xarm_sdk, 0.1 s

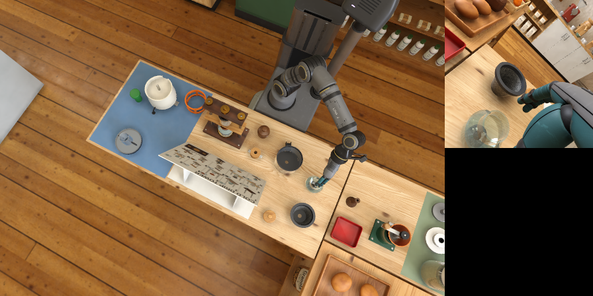R 406 313 146, 0 0 -100, 99 -17 0, 81, tips 12 -10 103, 20 88 105, 5 86 106. Base. Camera 784 72 1346, -23 -15 -96, -46 89 -3
arm.set_servo_cartesian([405.7, 313.4, 146.4, -179.9, 0.0, 80.1])
arm.set_gripper_position(850)
arm.move_thumb(12.3, -9.6, 103.5)
arm.move_index(19.6, 88.0, 104.7)
arm.move_middle(4.8, 85.7, 106.2)
base.move(0.0, 0.0, 0.0)

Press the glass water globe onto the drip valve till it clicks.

arm.set_gripper_position(849)
arm.move_thumb(12.3, -10.4, 103.6)
arm.move_index(20.0, 89.7, 104.5)
arm.move_middle(5.0, 89.8, 105.4)
